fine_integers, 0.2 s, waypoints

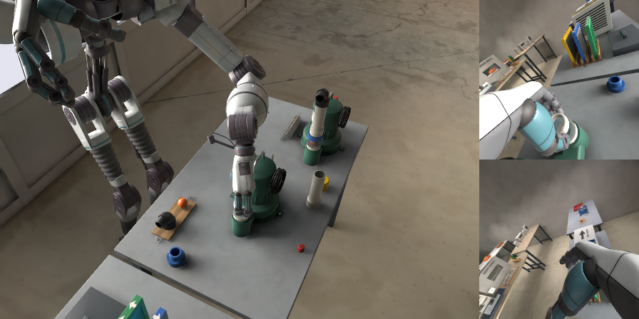R 618 -371 785, 79 34 -51, 22 -93 -28, 119, tips 21 -14 152, 30 130 154, 6 130 155. L 670 -30 143, 1 1 -100, -75 67 0, 42, tips 24 -28 153, 33 -89 154, 8 -90 154. Base. Camera 1171 -657 1125, -45 55 -70, 77 64 1
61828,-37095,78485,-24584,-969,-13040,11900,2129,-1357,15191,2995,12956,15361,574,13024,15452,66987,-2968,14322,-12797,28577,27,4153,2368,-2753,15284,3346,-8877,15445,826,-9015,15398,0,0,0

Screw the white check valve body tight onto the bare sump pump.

61878,-37219,78415,-24588,-957,-13026,11900,2125,-1353,15192,2996,12954,15362,572,13023,15453,67127,-2918,14421,-6736,30648,-112,2670,2360,-5522,14594,3236,-7412,15144,845,-7406,15000,7,1,2
